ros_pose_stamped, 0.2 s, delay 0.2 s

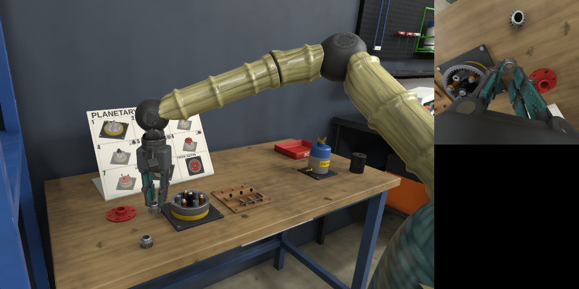R 751 78 80, 0 0 -100, 69 72 0, 22. Base. Camera 66 376 473, 77 -56 -31, -58 -81 3
pose: {position: {x: 0.7509, y: 0.0784, z: 0.0800}, orientation: {x: 0.373, y: 0.928, z: -0.002, w: 0.001}}
gripper: {position: 0.0221}
base: {forward: 0.0000, left: 0.0000, turn_left: 0.000}

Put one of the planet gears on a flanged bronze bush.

pose: {position: {x: 0.7354, y: 0.0156, z: 0.1246}, orientation: {x: 0.682, y: 0.732, z: 0.000, w: 0.001}}
gripper: {position: 0.0000}
base: {forward: 0.0001, left: 0.0000, turn_left: 0.000}
